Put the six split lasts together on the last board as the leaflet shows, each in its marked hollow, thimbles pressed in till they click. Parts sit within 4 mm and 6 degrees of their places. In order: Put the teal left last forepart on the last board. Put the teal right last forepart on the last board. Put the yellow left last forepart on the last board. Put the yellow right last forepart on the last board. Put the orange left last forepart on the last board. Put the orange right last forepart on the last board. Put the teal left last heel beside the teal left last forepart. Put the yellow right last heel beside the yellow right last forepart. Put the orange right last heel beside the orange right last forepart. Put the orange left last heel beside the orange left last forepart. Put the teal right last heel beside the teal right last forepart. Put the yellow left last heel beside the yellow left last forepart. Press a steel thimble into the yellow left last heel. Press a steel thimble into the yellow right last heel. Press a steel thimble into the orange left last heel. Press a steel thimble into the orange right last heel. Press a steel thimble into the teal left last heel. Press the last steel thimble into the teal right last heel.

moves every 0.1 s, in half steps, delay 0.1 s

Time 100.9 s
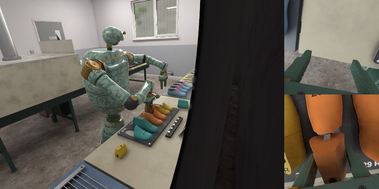C522 R505643516501600499452500412050e475593450 L544624598500600500447500415073e498557652

hold
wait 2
R500500500
R502502497
R505502496502500501500
R505504496
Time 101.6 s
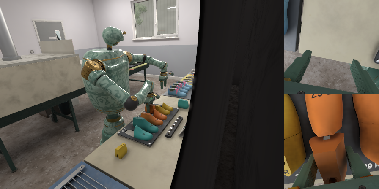C522 R505644515500600499452500412050e474593450 L544624598500600500447500415073e498557652

R502506497
R500508497
R500510500
R500510500
R500508500
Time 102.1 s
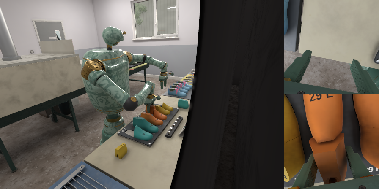C522 R506646515500600500452500412050e473594450 L544624598500600500447500415073e498557652

R500508500
R500510500
R500510500
R501508498
R501508498
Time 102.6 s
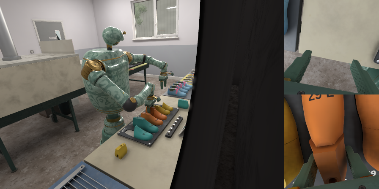C522 R506649515500600500452500412050e472596450 L544624598500600500447500415073e498557652

R500510500
R500510500
R500508500
R498508499
R498508499
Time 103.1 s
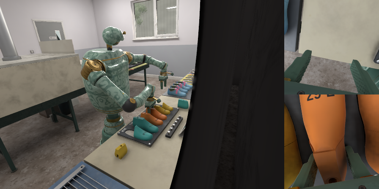C522 R506652515500600500452500412050e472597451 L544624598500600500447500415073e498557652

R498506499
R500498500
hold
hold
hold
